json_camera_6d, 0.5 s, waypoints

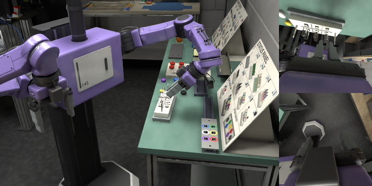R -246 77 845, 4 87 49, -67 39 -63, 94. L 124 -4 1148, -63 58 51, -24 48 -84, 19. Camera 672, -4 -87 -49
{"right": {"position": [-0.246, 0.077, 0.845], "rotation": [0.739, 0.302, -0.602, -0.672, 0.388, -0.630], "gripper": 0.094}, "left": {"position": [0.124, -0.004, 1.148], "rotation": [0.737, 0.656, 0.166, -0.240, 0.484, -0.842], "gripper": 0.019}}

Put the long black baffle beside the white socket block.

{"right": {"position": [-0.246, 0.077, 0.845], "rotation": [0.739, 0.302, -0.602, -0.672, 0.388, -0.630], "gripper": 0.094}, "left": {"position": [0.127, -0.023, 1.136], "rotation": [0.909, 0.416, -0.031, -0.248, 0.481, -0.841], "gripper": 0.019}}
